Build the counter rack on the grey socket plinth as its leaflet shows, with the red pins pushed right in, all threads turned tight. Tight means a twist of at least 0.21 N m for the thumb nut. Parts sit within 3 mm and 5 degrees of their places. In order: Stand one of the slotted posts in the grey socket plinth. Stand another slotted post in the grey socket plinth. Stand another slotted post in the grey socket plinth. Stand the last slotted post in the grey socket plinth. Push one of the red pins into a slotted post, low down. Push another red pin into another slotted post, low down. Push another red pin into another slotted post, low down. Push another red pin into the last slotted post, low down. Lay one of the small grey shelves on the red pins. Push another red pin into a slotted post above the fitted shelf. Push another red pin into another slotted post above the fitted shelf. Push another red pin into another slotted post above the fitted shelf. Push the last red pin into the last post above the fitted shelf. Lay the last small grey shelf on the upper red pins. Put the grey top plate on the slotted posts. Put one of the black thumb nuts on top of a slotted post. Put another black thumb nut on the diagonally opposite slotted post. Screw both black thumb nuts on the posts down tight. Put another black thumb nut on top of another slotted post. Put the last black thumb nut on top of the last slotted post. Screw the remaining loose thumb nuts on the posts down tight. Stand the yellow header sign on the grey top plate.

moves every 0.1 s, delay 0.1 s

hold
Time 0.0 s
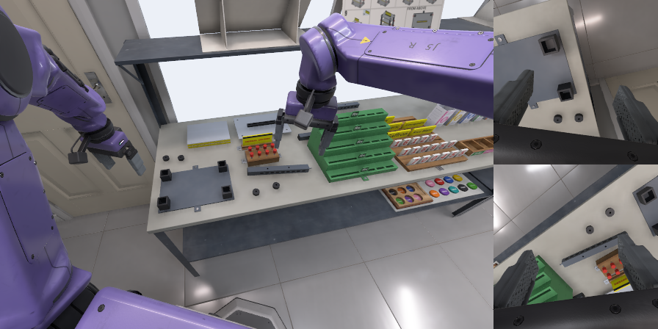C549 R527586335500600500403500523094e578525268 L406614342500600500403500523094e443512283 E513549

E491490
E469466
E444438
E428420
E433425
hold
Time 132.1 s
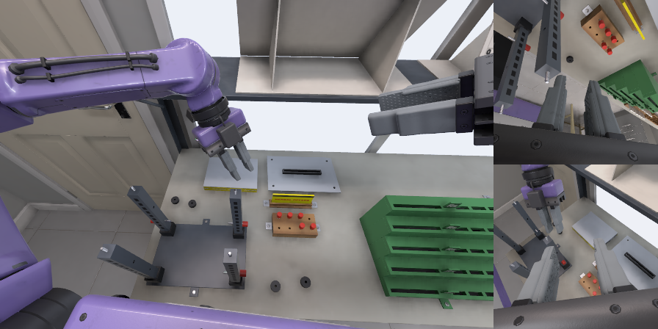C551 R538542302434558548559500581043e627558232 L495590312535590473582485556025e397538292 E506552

L548540496508522507500
L547547498506522507500
L545552500504522506500
L542556503501522506500
L539558506499521505500
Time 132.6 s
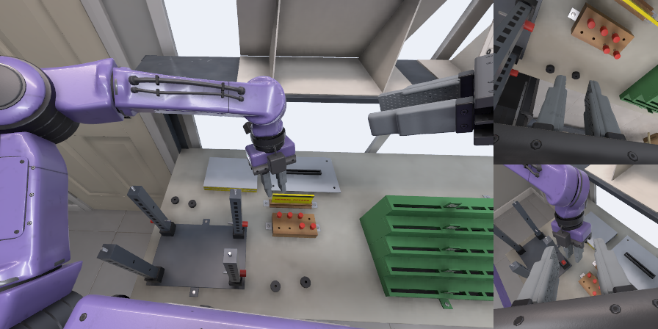C551 R538542302434558548559500581043e627558232 L515607311516595473596491526025e423539304 E506552

L535560508498520505500
L532559510497518504500e556546512
L526552509497515504500e547544507
L519541508498511503500
L511525505499507502500
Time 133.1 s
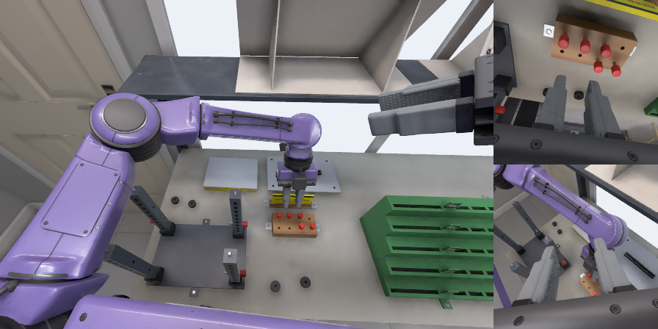C551 R538542302434558548559500581043e627558232 L528630314501594466600499499025e448555310 E506552

hold
L501504501
hold
hold
hold
L499510499
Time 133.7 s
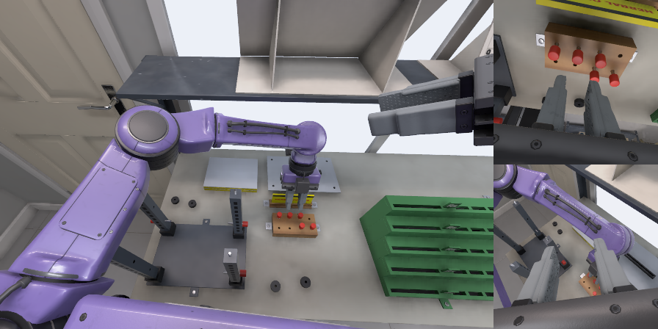C551 R538542302434558548559500581043e627558232 L531635315498594466600500495025e454561310 E506552

L499521497
L498533495
L499536494
L499533495
L500525496
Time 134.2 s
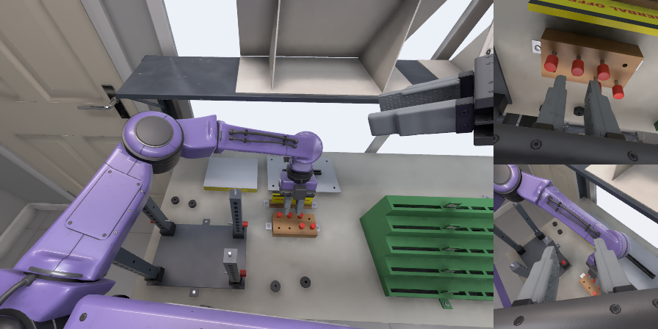C551 R538542302434558548559500581043e627558232 L530644313498594466600500495025e455565311 E506552

L500515498
hold
hold
L500500500500499499475
hold
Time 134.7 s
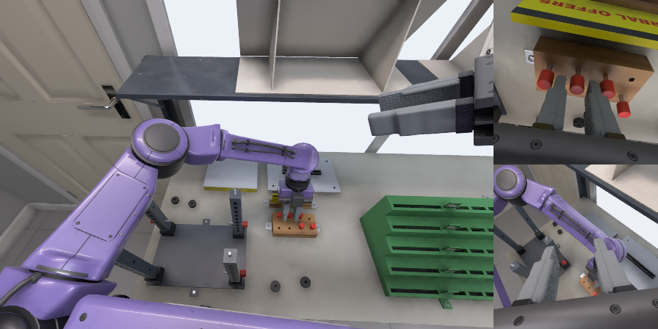C551 R538542302434558548559500581043e627558232 L530650312498594466600500495025e456568311 E506552

hold
hold
L500498500
L500487500
L500475500
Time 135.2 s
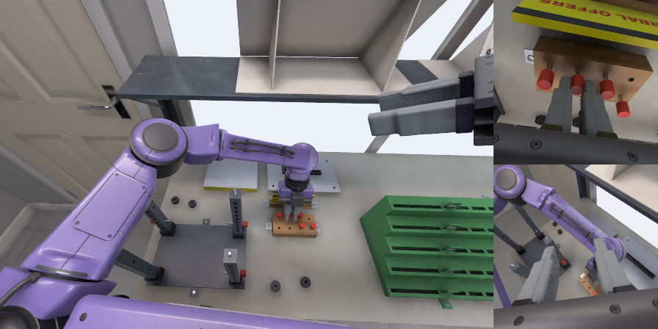C551 R538542302434558548559500581043e627558232 L530650312499594466600499496014e455568311 E506552

L500467500
L499468499e494484499
L499478499e498491500
Le498496500
L500497500
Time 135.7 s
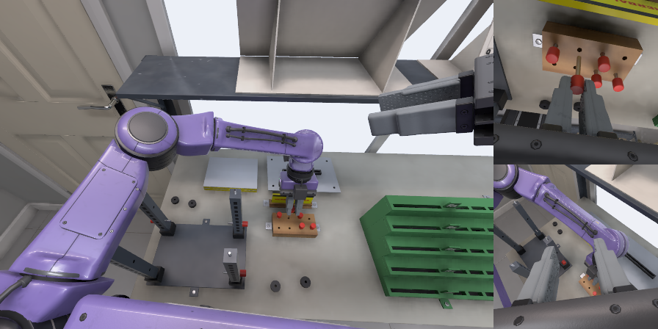C551 R538542302434558548559500581043e627558232 L530639312499594466600499496014e453562311 E506552

hold
hold
hold
L493486497499499496500
L487471493498498492500
L479454488496497487500
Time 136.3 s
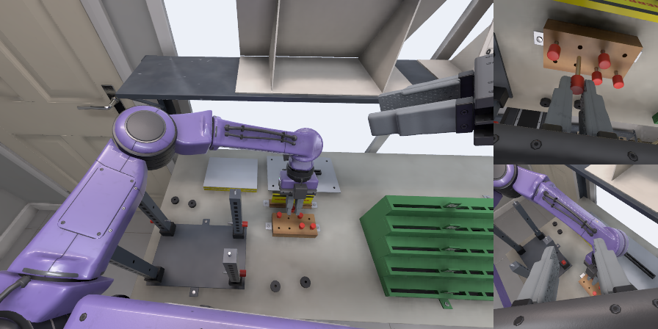C551 R538542302434558548559500581043e627558232 L529637312501594466600498496014e452561311 E506552

L475445484495496485500e438481501
L472440481494496484500
L471440479493496483500
L469442478492496483500
L466444477491495482500
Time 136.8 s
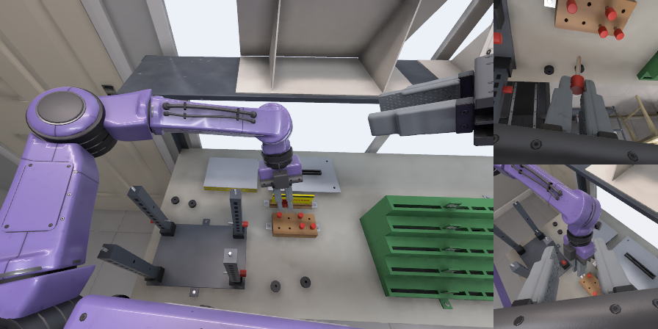C551 R538542302434558548559500581043e627558232 L519615305523589460597476503014e428553311 E506552

L460448476491495482500
L455452476491495482500
L449460477492495483500
L444467479493495483500
L440476481493495484500
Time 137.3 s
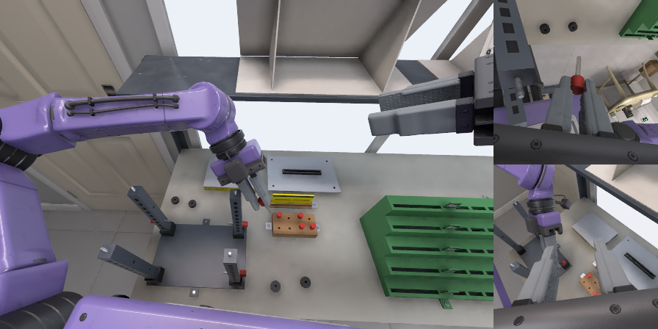C551 R538542302434558548559500581043e627558232 L502595296548575454587453514014e398554301 E506552

L438482483494495484500
L436490485494495485500
L435496486495495485500
L434503488495495485500
L435508490495496485500
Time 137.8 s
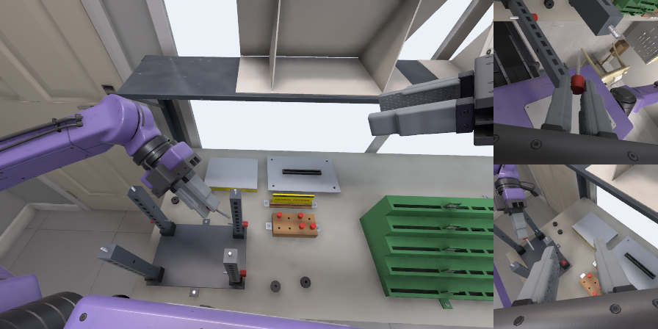C551 R538542302434558548559500581043e627558232 L476589290567558454573436525014e370566275 E506552

L435513492495496486500
L436518493496496486500
R500500500 L437522495496496486500e497519433
L439526496496496486500e501512441
L441530497496496486500
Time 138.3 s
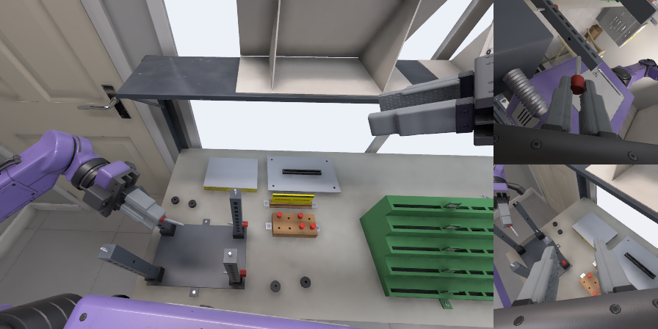C551 R538542302434558548559500581043e627558232 L450595287581540457556424534014e362579242 E506552

L442534498496496485500
L445538497497496485500
L447541496497496484500
L450545493497496484500
L454548490496496484500
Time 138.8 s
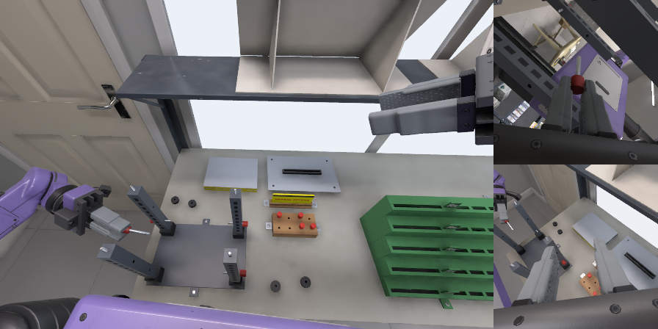C551 R538541302434558548559500581043e627558232 L427609286590519461536416541014e363581227 E506552

L460551485496496484500
L466553481496496483500
L474553475496496483500
L482551472496497484500
L494542473497498487500e497500531
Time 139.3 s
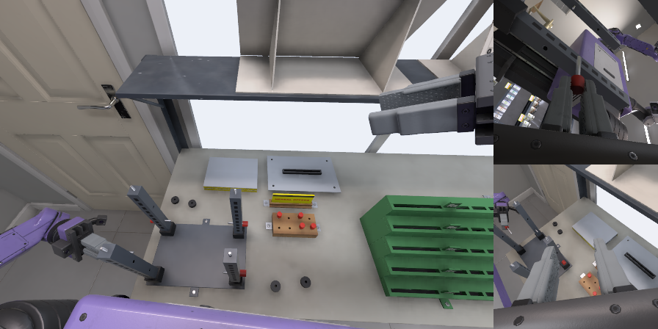C551 R538541302434558548559500581043e627558232 L412630280594494466511413548014e363581231 E506552

L503530479498499491500
L506517487
L505507494
hold
hold
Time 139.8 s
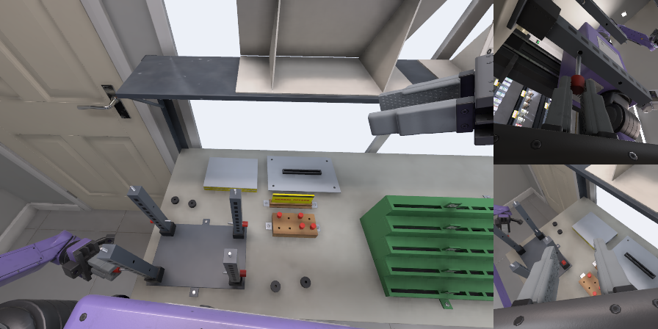C551 R538541302434558548559500581043e627558232 L412640273593483468502413550014e362582241 E506552

hold
hold
L505499501
L510499502
L516499502
L519499501
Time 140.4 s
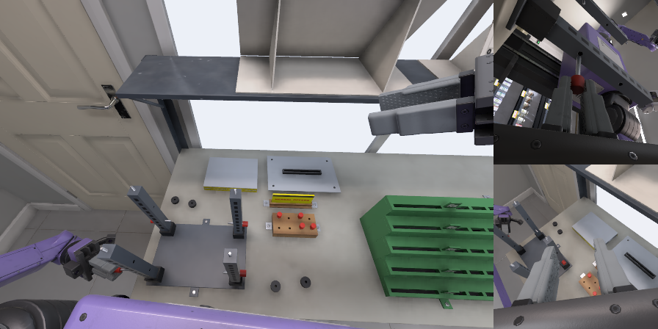C551 R538541302434558548559500581043e627558232 L414640273593483468502413550014e362582240 E506552

L522500500
L524500499
L524500499
L522500499
L515500499
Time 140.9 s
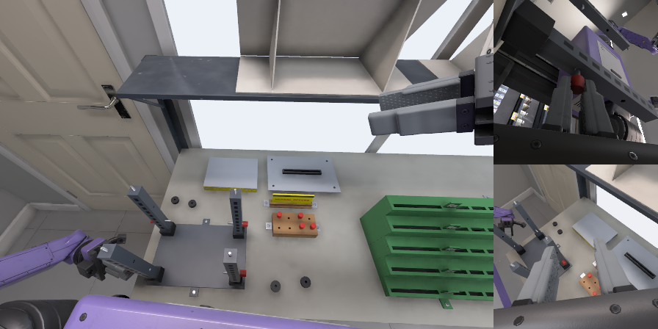C551 R538541302434558548559500581043e627558232 L423640273593483467502413550014e362582241 E506552

L508500500
hold
hold
hold
L501500500
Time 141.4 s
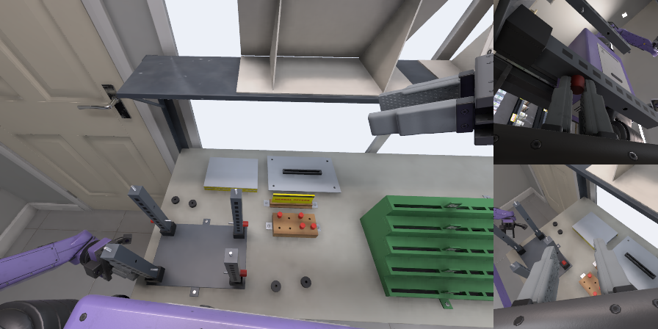C551 R538541302434558548559500581043e628558232 L426640273593483467502413550014e362582242 E506552

L499500500500500500511
hold
hold
hold
R499501500500500500460 L497500501
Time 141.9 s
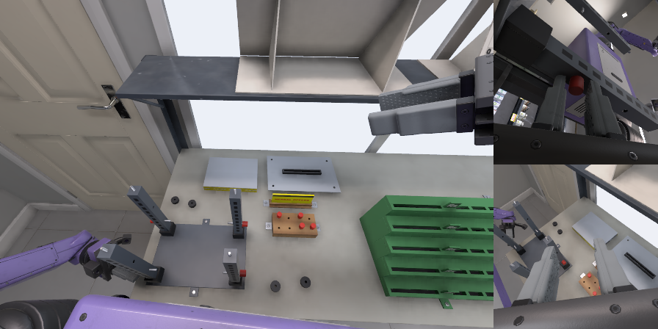C551 R538541302434558548559500581043e627558232 L426640273593483467502413550025e362582242 E506552

R499504502496504502460 L484502507499499501500
R499509505492508503460 L472505515497499501500
R498514507488512505486 L470506527491496503500
R496517509486515506500 L478505537485494504500
R496519510485517507500e500500506 L488503542480492505500
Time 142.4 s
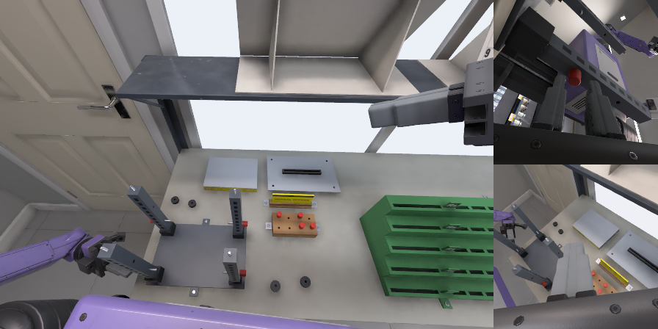C551 R538544303436559549564507576000e627557232 L419641277594484469502415553025e362582245 E506552

R497519509484517508500 L494502543477492506500
R497519509484517509500 L498502541477492506500
R497519509484517509500 L500502541477491507493
R496520509484517509500 L501503539477491507500
R496520509484517508500 L502503538477490507500
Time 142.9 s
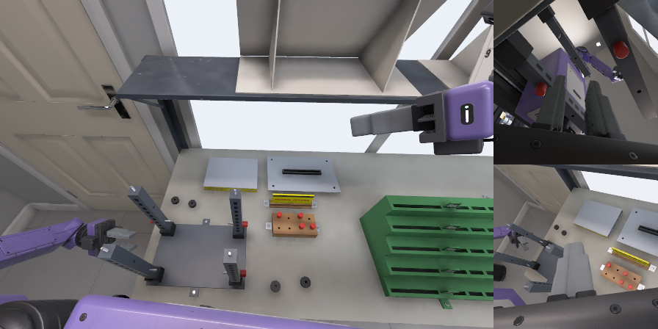C551 R536552307441563549578531555000e627557234 L416642294598485485502435576018e363581255 E506552

R496521509485517508500 L503503537477490507500
R496520510485517508500 L505502536478490507500
R496521510485517509500 L506502535478491507500
R496520509485517509500 L508502533478491507500
R496521509485517509500 L508503533477491507500
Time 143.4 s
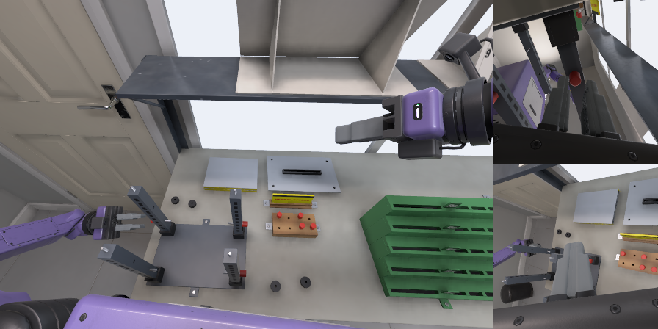C551 R534560311444567549583550526000e626555237 L417643309600492502496462593018e363581257 E506552

R496521509485518509500 L509503531478490508500
R496521510485518508500 L510503530478490508500
R495521510485518508500 L511503529478491508500
R495521510485517508500 L512502528478491508500
R495522510485517509500 L512502528478491508500
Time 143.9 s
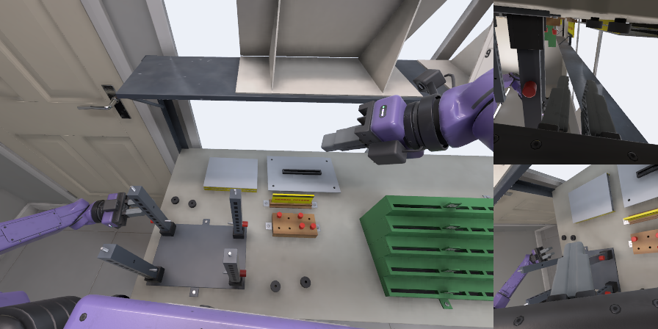C551 R533569315448571547578562493000e625553240 L421644322599506515486492599018e363580256 E506552

R496522510485518509500 L512502527478491508500
R496522509485518509500 L513502526478491508500
R495522509486518508500 L513502525478491509500
R495522509486517508500 L514502524478490509500
R495523510486517508500 L514502523478490509500
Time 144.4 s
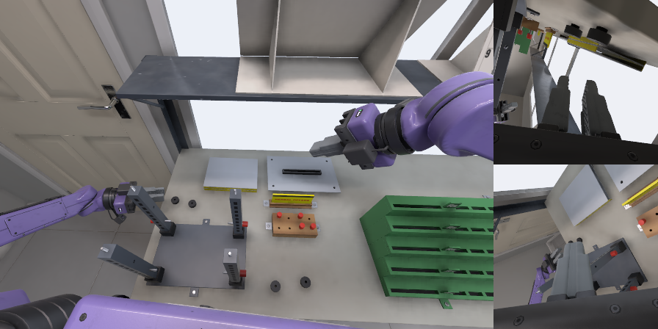C551 R531578319450574544564566461000e623550244 L427645333595523522473521594018e363579257 E506552

R495523510485518509500 L514502523478490508500
R495523510485518509500 L514502523479490508500
R495523510485518508500 L515502522479490509500
R495523510485518508500 L515502521479490509500
R495523509486518508500 L515501521478490509500
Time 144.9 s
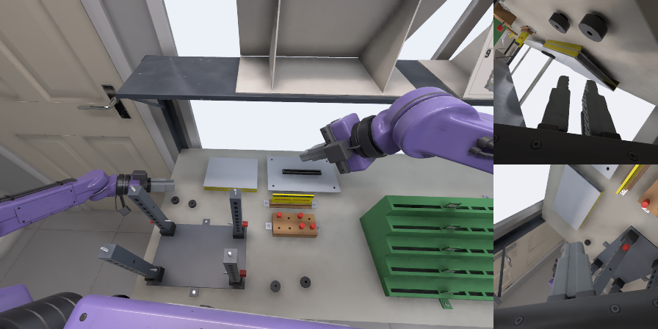C551 R529588324452578541542561433000e621546249 L433646342588541525457544579018e364577262 E506552

R495523509486518508500e492496515 L514501520478490509500e510485527
R495523510486518508500 L514501520478491510500
R495523510486518508500 L514500520479491510500
R495523511485518508500 L514501520479491510500
R495522510486519508500 L514501520479490509500
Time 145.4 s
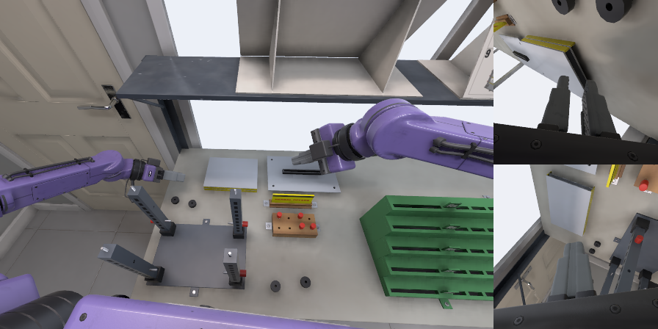C551 R526597328453580537516549414000e617544255 L439647351578560520441559556018e369570274 E506552

R495523510485519507500 L514500519479490509500
R495522510486519507500 L514499519479490509500
R495523510486518507500 L514499519479490510500
R495522511486518507500 L514500519479491510500
R495523511485518507500 L514500518480491510500
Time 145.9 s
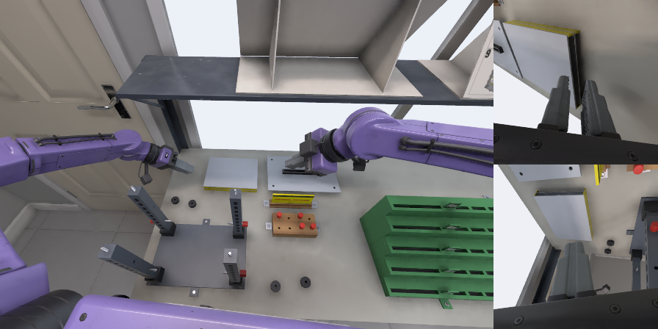C551 R524607332453582532487530405000e612541262 L445647359567574509427563528018e382559289 E506552

R495521512485519507500 L512500515482492508500
R494521511485519507500e488502518 L509499512486494506500
R494521511486519507500 L505499507492496504500
R494521511486518507500
R494521512486518506500 L501500500
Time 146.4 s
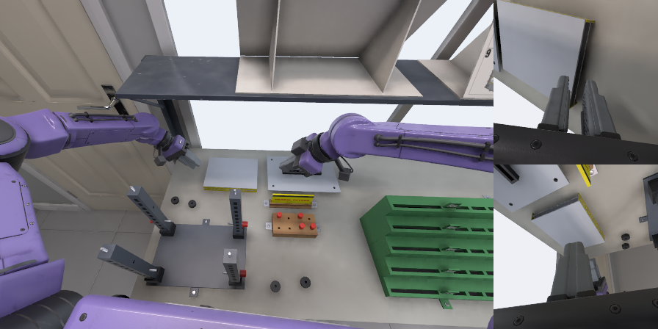C551 R522616337453584527460507409000e607541269 L449647365558581497419558505018e396555300 E506552

R495521512485518506500 L500500500500500500500
R494520512485519506500
R495520513485519506500
R495520513485519506500
R495520514486519506500
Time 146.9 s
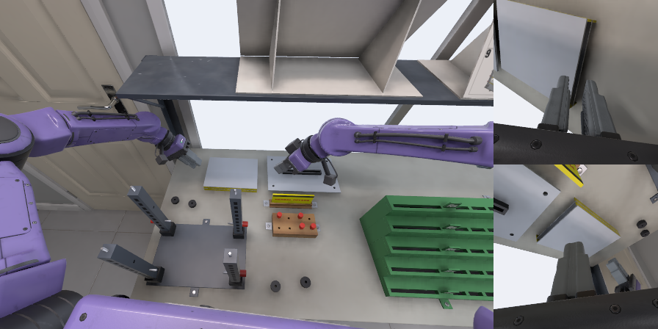C551 R520625342452585522438484423000e601543277 L449647365557582497418557504018e396555300 E506552

R494520514485518506500
R494520514485518506500
R494519515485518506500
R494519516485518505500
R495519516484518505500
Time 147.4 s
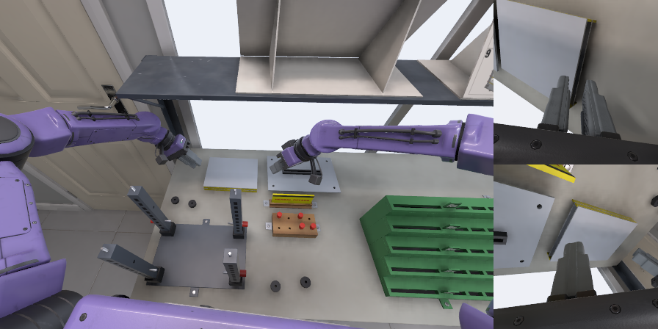C551 R517633348449585516423464447000e595547284 L449647365557582497418557504018e396555300 E506552

R495519517484518505500
R495519517483518505500
R494518518484517505500
R494518518483517505500
R494517517484516505500e486526514
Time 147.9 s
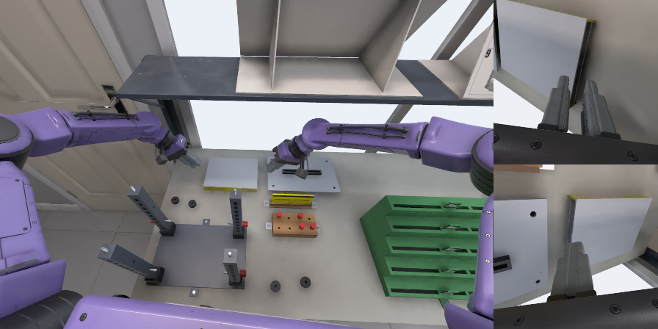C551 R515641355447584510416449478000e589555291 L449647365557582497418557504018e396555300 E506552

R495515515486514504500
R496511512489510504500
R498507507493506502500
hold
R500500501
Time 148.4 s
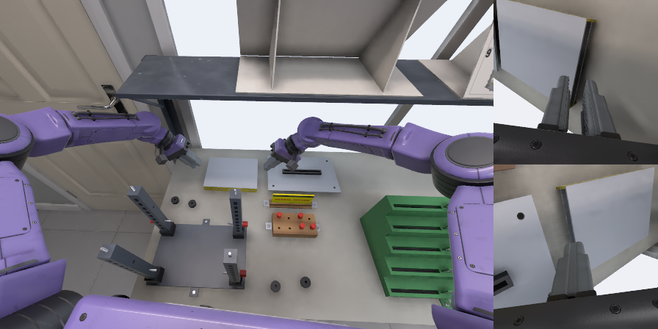C551 R513646361443582503418443504000e584563295 L449647365557582497418557504018e396555300 E506552

hold
hold
R497509501 L504509500500500500482
R494519502501500500500 L508519500
R492530502 L511528499
R492533502 L510532500
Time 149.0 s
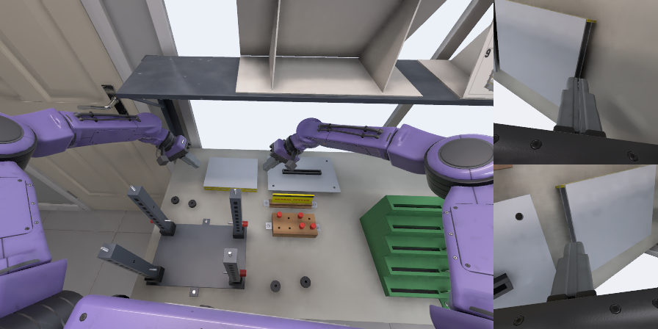C551 R512649361443582503418443505000e583565296 L450649365557582497418557504000e397556302 E506552

R494530501 L507529500
R495523500 L505523500
R495514500 L506513499
R493506500 L508506499
R492501500 L509501499
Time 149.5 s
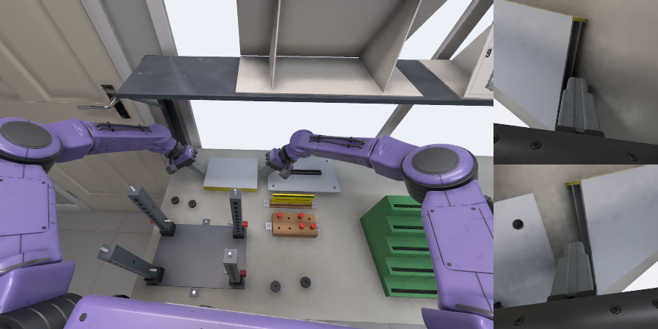C551 R510660362443582503418443505000e579572298 L453660365557582497418558504000e400562305 E506552

R492500500 L508500499
R495499500 L505499500
R497497500 L503497500
R498492500 L502493500
R499487500 L502488499
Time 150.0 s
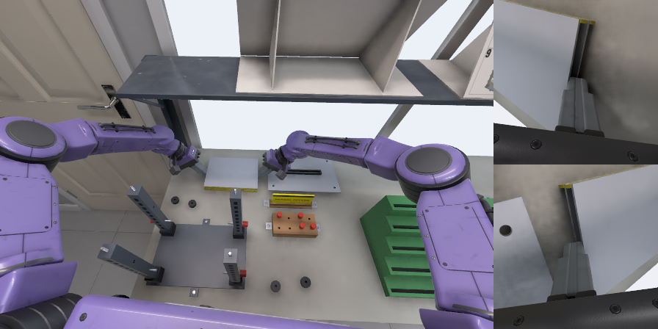C551 R507660362443582504418443505000e577572299 L456660365557582497418557504000e401562305 E506552

R499483500 L501483499
R499483499 L501482499
R498487499 L501486499
L501492500500501500500
hold
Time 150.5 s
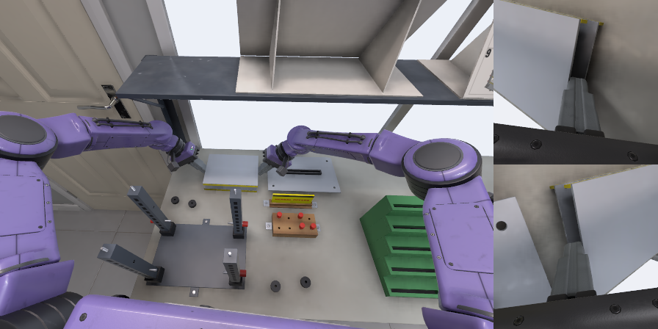C551 R507655362443582504418443505000e578568298 L456655365557582497418557504000e400559304 E506552

L502499500
hold
hold
R498488487500501500500 L501489488500501499500
R498477473500502500500 L501477477500502499500
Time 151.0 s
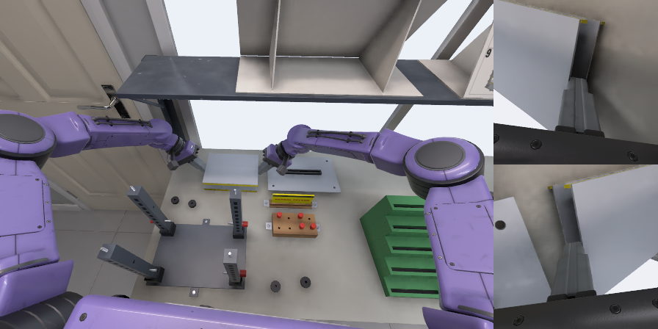C551 R507654362443582504418443505000e578568298 L456654365557582497418557505000e401558304 E506552

R499464459 L501464464500503499500
R501457450500502501500e527452477 L504456455500503500500
R506453449e530453471 L509453451
R512452451500499501500 L515452450500500500500
R519451456500497500500 L522452453499498500500
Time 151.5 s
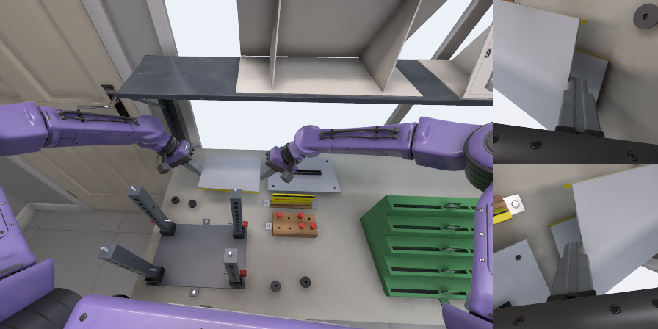C551 R508640346443582506418443507000e587552291 L457639350557582496418557507000e394546295 E506552

R524450461499496500500 L527450456499497499500
R528448467499496500500 L530447462499497499500
R529445473 L532444468e504467468
R529442478 L532441476e507470471
R527440481 L530439482500501500500e509474474
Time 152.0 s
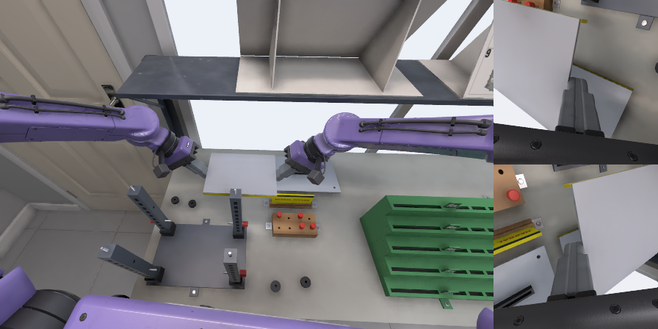C551 R519619331443582504418443504000e599538275 L467618334557582498418557504000e393529280 E506552

R524437482500501501500 L527437487500503500500
R520436482500503501500e519488457 L524436490500504500500
R514434480500506500500e514487457 L518434492499507499500
R504436477499508500500 L509436492499509499500
R482450474499509500500e499484472 L488449492499510499500e481508489
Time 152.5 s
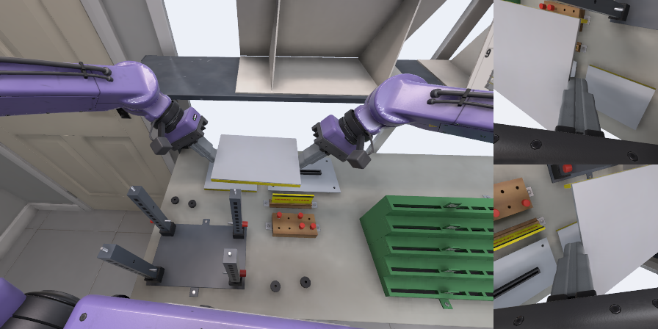C551 R528593324443582507418443508000e608531256 L477593329556582495418557508000e396520270 E506552

R460467475499509500500e492487490 L465466493500510499500e461526490
R441486485e481488514 L446485497500506499500e446544491
R432497499500501500500e469487532 L435497503500501499500e444554490
R432502514500496501500 L433503509500497499500e449559490
R436502522500494502500 L437504512500494499500e457559491
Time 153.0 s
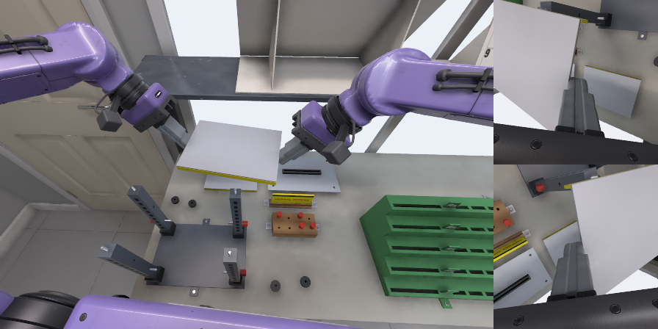C551 R511582318445583511419444515000e603525254 L460582328556582490419557516000e383530266 E506552

R447501523500493502500 L448503511499493500500e468552493
R460501519500494502500 L460502509499494500500e479539495
R475500512 L477501505e489523498
L490500502500498500500
R497499501501499501500
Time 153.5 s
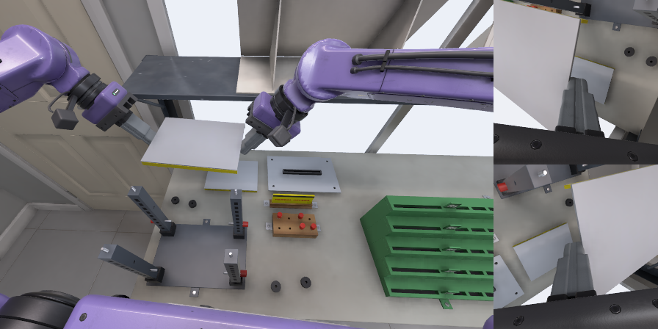C551 R493584326444582506418443509000e588523269 L442583332557582494419558509000e370549262 E506552

R500499499
hold
hold
hold
hold
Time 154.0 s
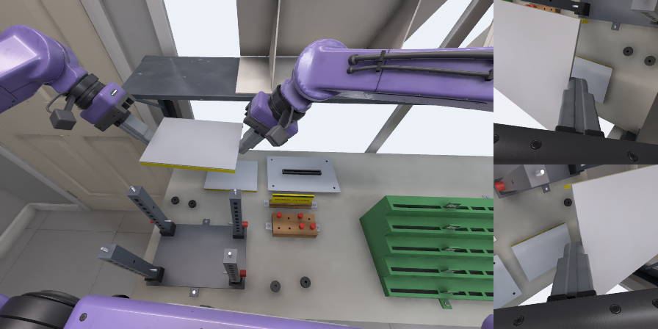C551 R492583326443582507418443508000e587523270 L441583332557582494419557509000e369550262 E506552

B499500500
hold
B497500500
B496500500
B495500500
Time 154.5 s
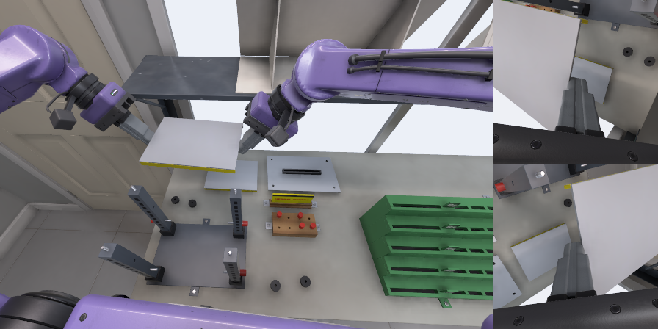C551 R492584326443582507418443508000e587523270 L441583332557582494419557509000e369550263 E506552

B495500500
B494500500
B492500500
B492500500
B491500500
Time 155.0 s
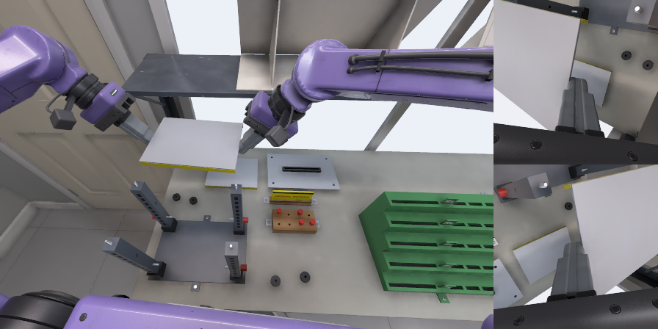C551 R492584326443582507418443508000e587523270 L441583332557582494419557509000e369550263 E506552

B491500500
B490500500
B490500500
B489500500
B489500500
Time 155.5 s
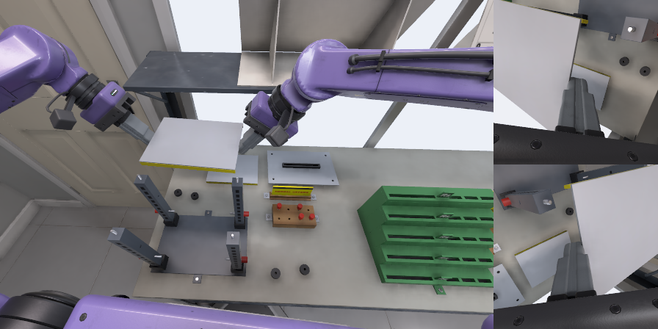C551 R492583326443582507418443508000e587523270 L441583332557582494419557509000e369550263 E506552

B488500500
B488500500
B488500500
B489500500
B488500500
